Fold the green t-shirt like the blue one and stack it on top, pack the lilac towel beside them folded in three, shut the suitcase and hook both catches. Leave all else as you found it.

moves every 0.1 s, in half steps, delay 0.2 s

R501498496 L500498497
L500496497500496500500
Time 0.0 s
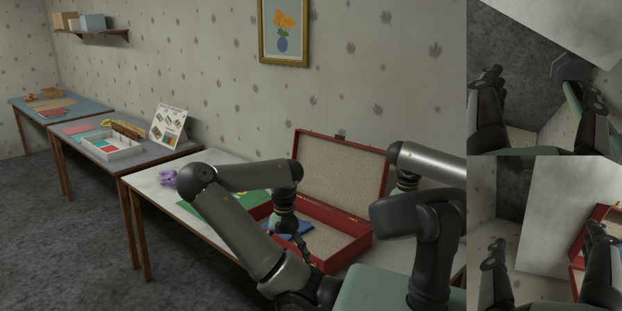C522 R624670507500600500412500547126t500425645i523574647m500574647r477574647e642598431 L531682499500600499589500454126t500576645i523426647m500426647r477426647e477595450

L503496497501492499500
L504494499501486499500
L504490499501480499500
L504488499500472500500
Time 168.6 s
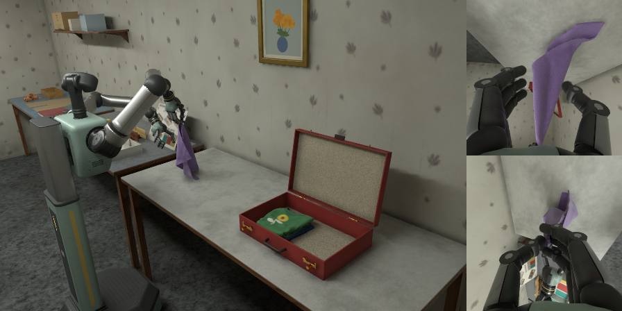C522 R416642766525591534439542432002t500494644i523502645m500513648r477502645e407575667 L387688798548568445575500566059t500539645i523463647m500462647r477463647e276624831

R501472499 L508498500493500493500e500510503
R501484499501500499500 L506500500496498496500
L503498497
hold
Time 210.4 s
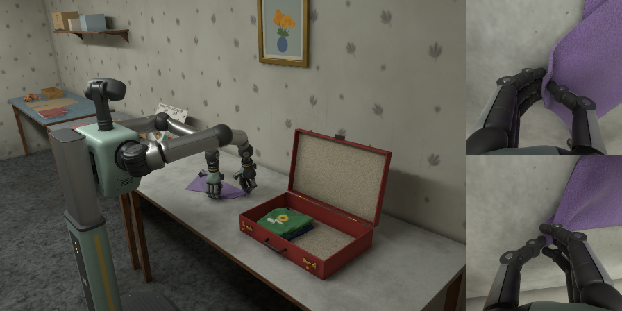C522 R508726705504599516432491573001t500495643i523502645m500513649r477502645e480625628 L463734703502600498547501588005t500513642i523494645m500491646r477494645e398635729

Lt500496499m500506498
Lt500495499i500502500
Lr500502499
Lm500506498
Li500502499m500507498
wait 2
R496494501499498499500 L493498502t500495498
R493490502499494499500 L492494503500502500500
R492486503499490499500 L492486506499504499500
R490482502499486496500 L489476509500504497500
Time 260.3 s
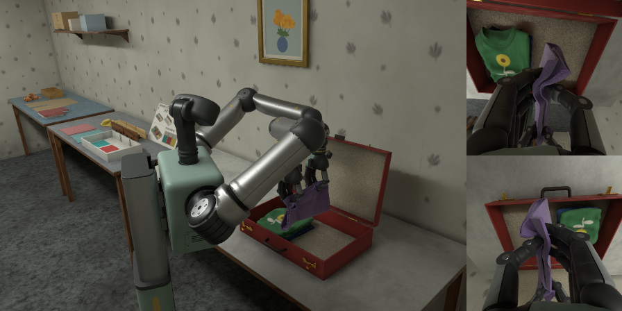C522 R547676575503600504433499575006t500489644i523505645m500513648r477508646e547586500 L575676600496600496567500425006t500510643i523493645m500487646r477493645e509590631

hold
R503502506 L503502506
R506506514 L506504514
R510510524 L510510524500502500500
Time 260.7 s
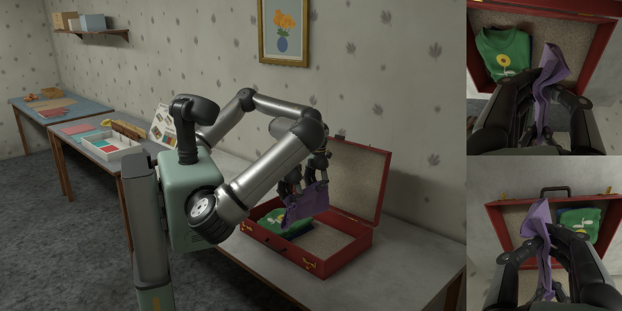C522 R547676576503600504433500575006t500489644i523505645m500513648r477508646e547586501 L575676601496600496567500425006t500510643i523493645m500487646r477493645e509590631

R512514531500502500500 L515514531
R512522531 L515522531
R509528528500502497500 L512528528501502499500
R503536520 L506534520
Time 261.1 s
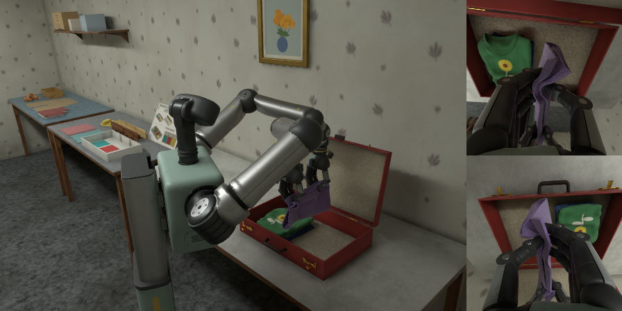C522 R549679582503600503434500575006t500489644i523505645m500513648r477508646e547589507 L577679606496600496566500425006t500510643i523493645m500487646r477493645e510592632

R497542511 L499540510
R496548504 L497548506
R497554503 L496552504
R497558503 L497556503
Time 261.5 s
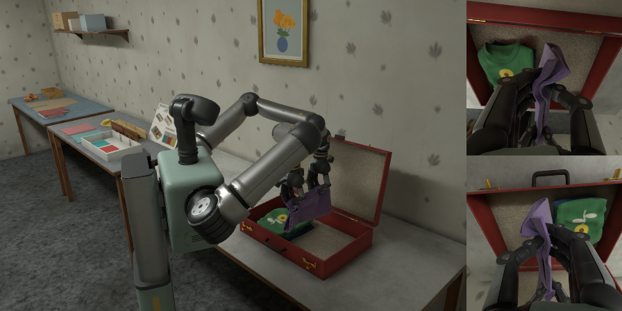C522 R550688586504600503434500575006t500489644i523505645m500513648r477508646e548594512 L579688610496600496565500424006t500510643i523493645m500487646r477493645e512597634

R497558503500502500500e510532515 L497558503
R496556501e509530514 L497556503
R497552497e510530510 L497550500
R503548491501500501500 L501548493501502501500
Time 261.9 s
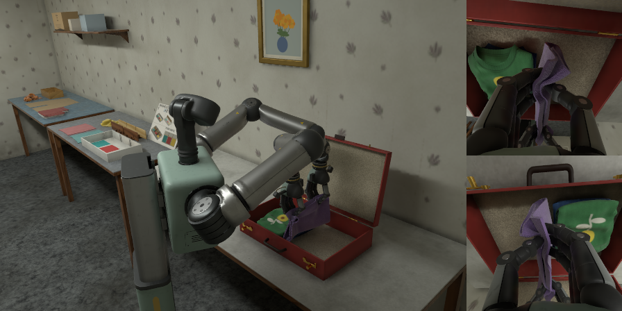C522 R550701587504600503435500576006t500489644i523505645m500513648r477508646e550601516 L578701612496600496565500424006t500510643i523493645m500487646r477493645e514604637

R508544486503500503500 L508544486503502503500e529542481
R516540474506500503500 L518542476506500503500e535546470
R523540467506500503500 L523540467
R525538463504500504500 L525538463504500501500
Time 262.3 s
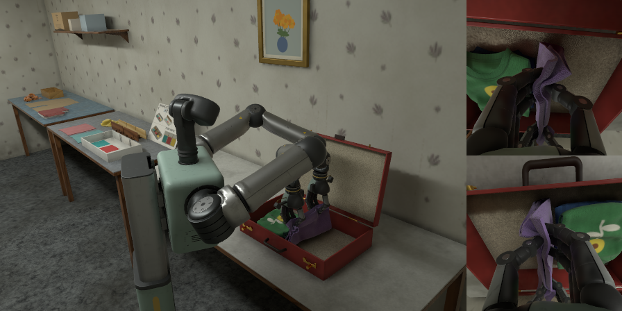C522 R551711586503600504435499576006t500489644i523505645m500513648r477508646e554608514 L580711610495600498565502424006t500510643i523493645m500487646r477493645e519612634

R525536463503500503500 L525534463504500504500
R528534463504500501500 L526534464504500504500
R526532464503500503500 L526532464
R526530464504500504500 L525530466504500501500m500507498
